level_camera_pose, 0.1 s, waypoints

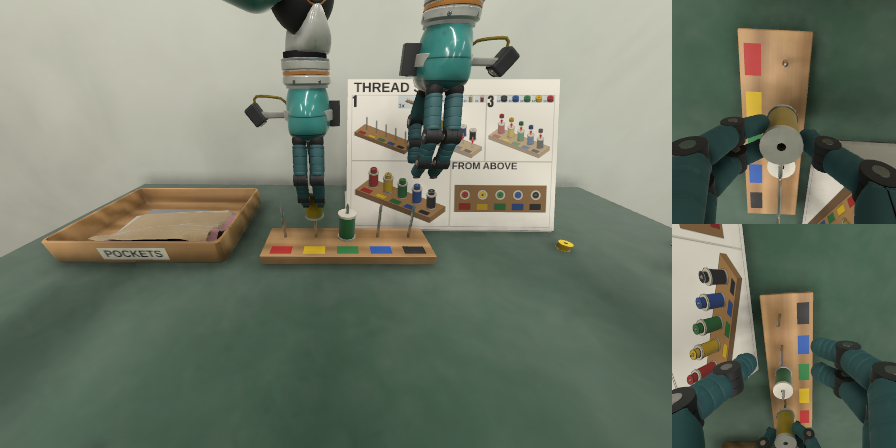R 122 94 327, -1 100 1, -1 1 -100, 44, tips 0 -31 146, 12 30 147, -12 30 147. L -36 151 337, 1 100 0, 1 0 100, 22, tips 0 20 145, 12 -20 146, -12 -19 147. Base. Head 3 32. Camera 258, 0 53 85, 100 0 0
R531523332499600501499501400044t500500500i500500500m500500500 L491538334501600500501500600022t500500500i500500500m500500500 B500500500 E500500

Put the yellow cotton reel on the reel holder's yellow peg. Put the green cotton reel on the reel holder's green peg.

L491544334501600500501500600008t500487496i500512496m500508498 E501500
